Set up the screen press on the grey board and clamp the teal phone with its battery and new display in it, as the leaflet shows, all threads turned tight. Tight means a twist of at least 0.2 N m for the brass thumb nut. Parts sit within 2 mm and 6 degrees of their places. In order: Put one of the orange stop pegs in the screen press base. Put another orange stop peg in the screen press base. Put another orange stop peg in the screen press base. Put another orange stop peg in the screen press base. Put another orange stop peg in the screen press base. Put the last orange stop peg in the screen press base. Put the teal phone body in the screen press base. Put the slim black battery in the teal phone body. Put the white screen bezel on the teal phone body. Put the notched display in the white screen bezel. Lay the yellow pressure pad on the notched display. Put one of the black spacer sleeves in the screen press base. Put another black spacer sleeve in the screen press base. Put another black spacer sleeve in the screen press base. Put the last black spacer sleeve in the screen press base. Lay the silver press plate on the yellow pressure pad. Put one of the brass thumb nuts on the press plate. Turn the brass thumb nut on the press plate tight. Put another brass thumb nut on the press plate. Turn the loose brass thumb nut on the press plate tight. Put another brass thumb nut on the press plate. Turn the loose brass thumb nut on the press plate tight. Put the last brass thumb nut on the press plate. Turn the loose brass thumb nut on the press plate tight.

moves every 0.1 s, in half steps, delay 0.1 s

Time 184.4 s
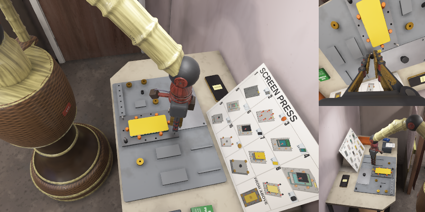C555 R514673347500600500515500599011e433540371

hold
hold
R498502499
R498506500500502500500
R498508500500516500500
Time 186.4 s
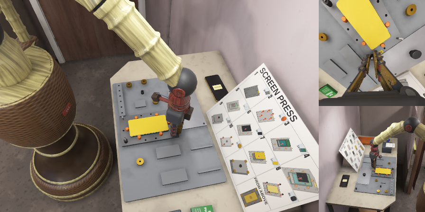C555 R514683347501600500542500591011e436545370

hold
R498496499500500500510
R498496499500500500509
hold
hold
hold
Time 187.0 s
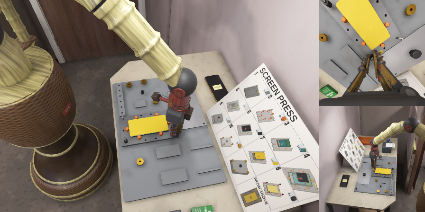C555 R513683347500600500542500591015e437545370

hold
R498498500
hold
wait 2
R498474499
R499448502500498500500
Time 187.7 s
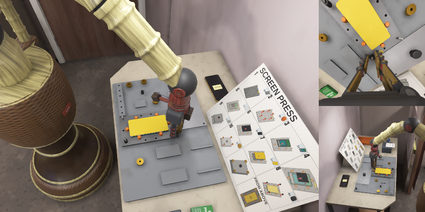C555 R513683347500600500542500591020e436545370

R502426516
R505426536500496500504
R515448566500494500500
R520476596500492502500
R524496611500492502500
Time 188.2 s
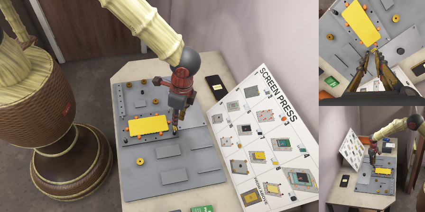C555 R515668357500600500539500592020e433537378

R525498613502492500500
R522496610502492500500
R521494608502492500500
R524496609502492500500
R524498609502492500500
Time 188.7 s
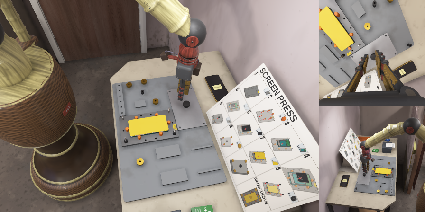C555 R522668387500600500532500595024e436539393

R524498609502492500500
R521500608502490500500
R520512602501490498500
R517526591501492498500
R512538565502492500500
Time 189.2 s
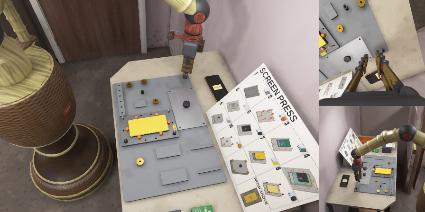C555 R529670416500600500524500597024e441545406

R507544537502492500500
R502538514502492500500
R499522502501492498500
R498506499501494498500
hold
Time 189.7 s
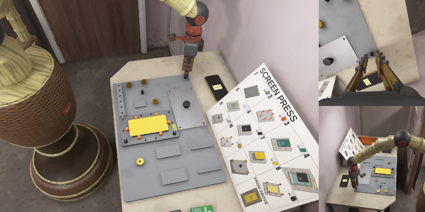C555 R530680423500600500517500599024e444550409

hold
hold
hold
R498512499
R498526499
R496528499
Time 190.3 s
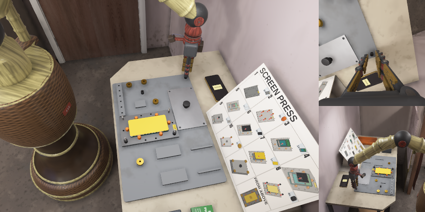C555 R530682423500600500517500599024e445552409

R498518499
hold
hold
hold
R498498499500500500484
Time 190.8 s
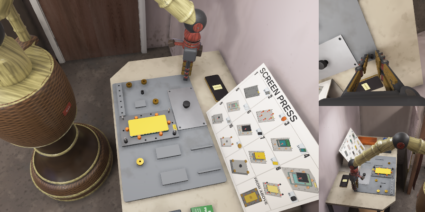C555 R530686423500600500517500599024e446554409

hold
hold
hold
hold
hold
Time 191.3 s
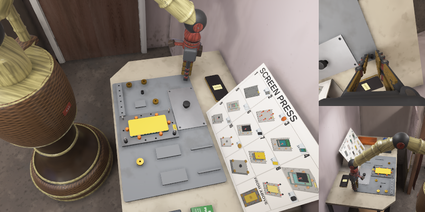C555 R530686423500600500517500599024e446554409

hold
hold
hold
hold
R498496499500500500496
hold
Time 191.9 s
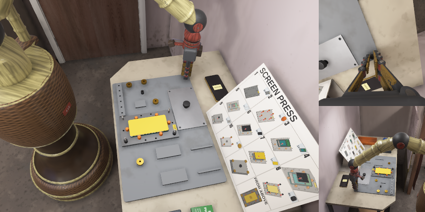C555 R530686423500600500517500599011e446554409

hold
hold
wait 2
R496474499
R495452495
R488430478
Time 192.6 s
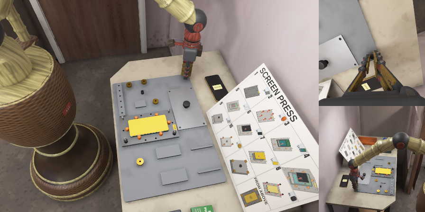C555 R530683423500600500517500599011e444551409

R478428456
R470442429500502500500
R461466411
R456486402
R456494402
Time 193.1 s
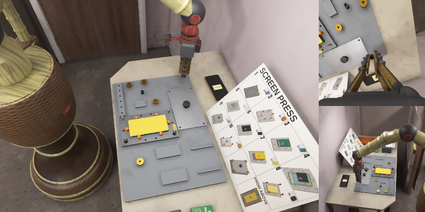C555 R523671407501600501517499598011e436540399

R457496404
R457498404
R458498408
R462500415500502500500
R468504430
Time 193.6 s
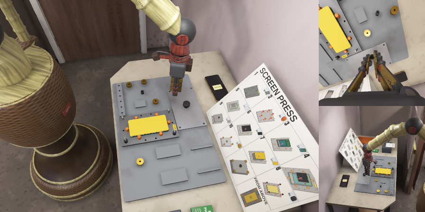C555 R513671382501600501518499598011e430535387

R474506447
R483508467
R491508482
hold
hold
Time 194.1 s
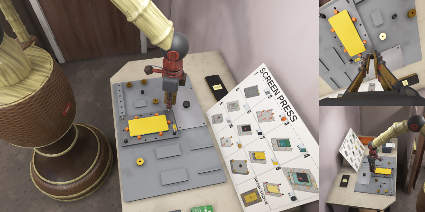C555 R509673372500600501518499598011e430535383

R498496499
hold
hold
R498502499
R498506499500498500500
R498506499500486500500
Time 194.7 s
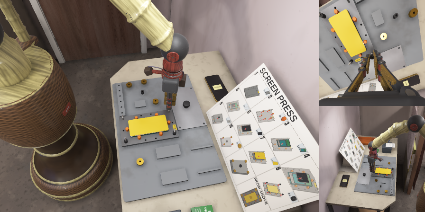C555 R509674372500600501518499598011e430536383

R498504499500470500500
R498502499500464500500
R498502499500464500500
R498498499500478500500
hold
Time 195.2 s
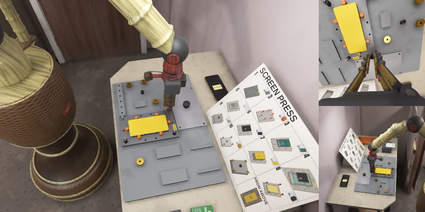C555 R509676372500600500492500600011e431536383

hold
hold
R498516500
R498532499
R498538499
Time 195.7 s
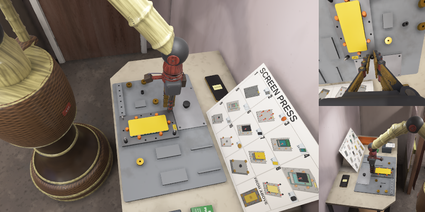C555 R509679372500600500491500600011e433539383

R498528499500498498500
R496514499
R496500499
hold
hold
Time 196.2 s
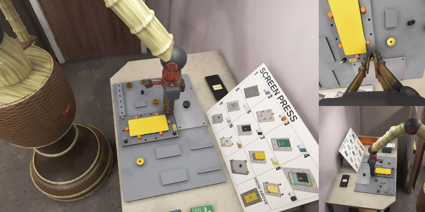C555 R509684372500600500490500600011e434540383

R498496499500500500510
R498496499500500500509
hold
hold
hold
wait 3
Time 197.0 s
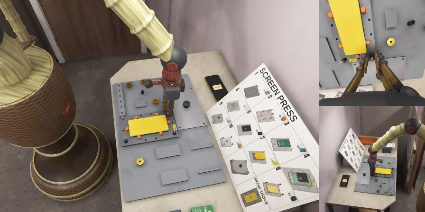C555 R509684372500600500491500600020e434540383

R498474499
R496450501
R490426509
R474424521500502500504
R452446545
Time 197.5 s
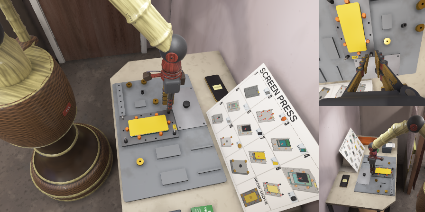C555 R507671374501600500491500600020e427532385

R430476565500500502500
R418496577
R420500576
R425514571
R435528562
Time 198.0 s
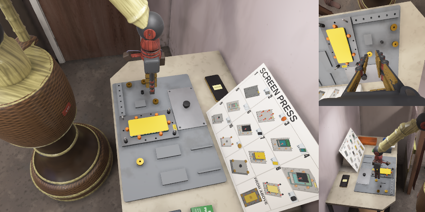C555 R488669393501600499491501600024e415524394

R451542543
R472544526
R486536510
R494522501
R496508499
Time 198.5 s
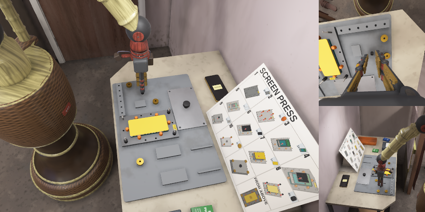C555 R481680399500600500491500600024e417527397

hold
hold
hold
hold
R498512499
R498526499
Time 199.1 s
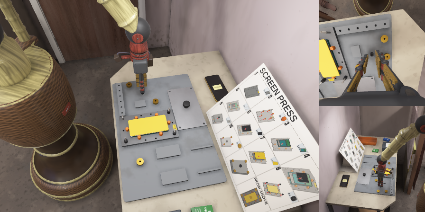C555 R481680400500600500491500600024e418528397

R498528499
R500516500
R498506499
hold
hold
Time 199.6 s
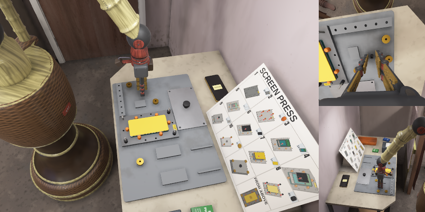C555 R480686400500600500491500600024e421530397

R500496498502500500484
hold
hold
hold
hold
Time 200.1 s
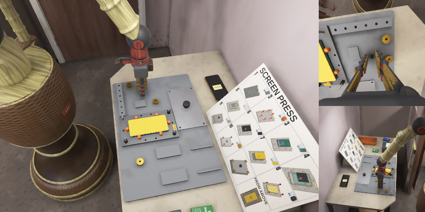C555 R481686399500600501491499600019e421530397

hold
Re514496505
hold
R498498500500500498496
hold
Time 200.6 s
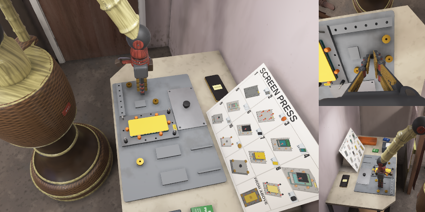C555 R481686399500600501491499600011e421530397

R496496499500500500500
hold
hold
hold
hold
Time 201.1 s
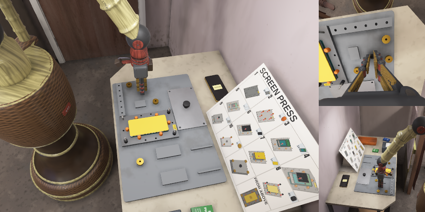C555 R481686400500600501491499600011e421530397

R498476499
R497454497
R496428491
R488422478
R473440449
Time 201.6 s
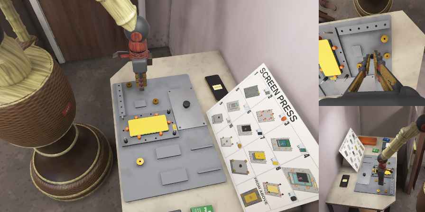C555 R480674398501600501491499600011e413523396

R459472420
R451492405
R452496403498498500500
R452498411
R456502418
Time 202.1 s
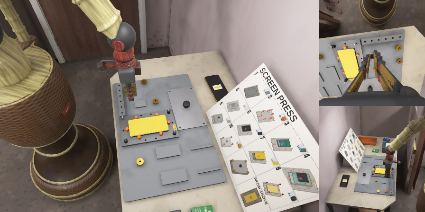C555 R469670375501600501490499599011e404518386

R464506433
R472508447
R481510466
R489510482498498500500
R494506493
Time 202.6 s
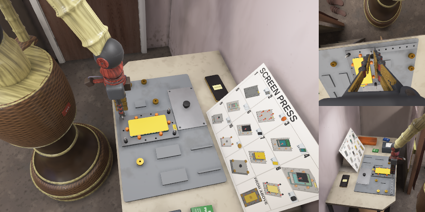C555 R463673363500600500489500599011e403519380

hold
hold
hold
hold
R498502499
R498506499500502500500
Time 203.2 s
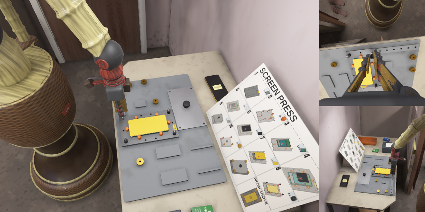C555 R463674363500600500489500599011e404519380

R498506499500516500500
R498504500500530500500
R498504500502536500500
R498502499502536500500
R498500499500522500500
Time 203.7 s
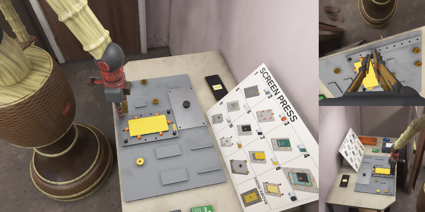C555 R463676363500600501513499599011e405520380

R498498499500508500500
hold
R498496499
R498498499
R498514499
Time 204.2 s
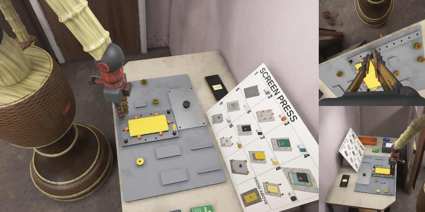C555 R463676363500600501517499599011e405520379

R498532499
R498536499
R498528499
R498512500
hold
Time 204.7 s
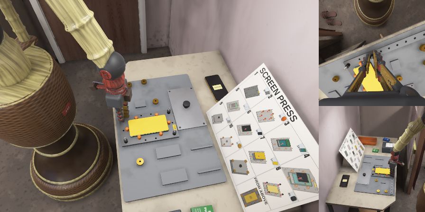C555 R463683363500600501517499599011e410525378

hold
R498498499
hold
R498498499
R498496499500500500510
R498496499500500500509
hold
